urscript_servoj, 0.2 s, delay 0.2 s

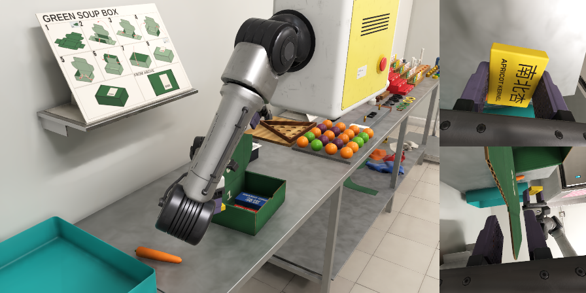R joints 52 60 -85 112 111 -44 -72, 381 -173 264, -13 75 -64, -99 -17 0, 30. L joints 3 38 -50 124 26 -96 131, 257 177 138, -2 2 -100, -95 30 2, 54. Torso joints 622. Base. Camera -441 942 763, 60 -70 -39, -76 -65 0
servoj([0.9101, 1.0433, -1.4834, 1.9585, 1.9418, -0.7600, -1.2623]) # right
rq_move(174) # right
servoj([0.0539, 0.6564, -0.8770, 2.1705, 0.4510, -1.6842, 2.2853]) # left
rq_move(108) # left
set_torso([0.622])
set_base([0.000, 0.000, 0.0000])

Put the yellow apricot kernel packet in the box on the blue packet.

servoj([0.9102, 1.0442, -1.4837, 1.9599, 1.9400, -0.7587, -1.2615]) # right
servoj([0.0645, 0.3794, -0.9882, 2.1241, 0.2927, -1.8729, 2.5050]) # left
rq_move(116) # left
set_base([0.000, 0.000, -0.0001])
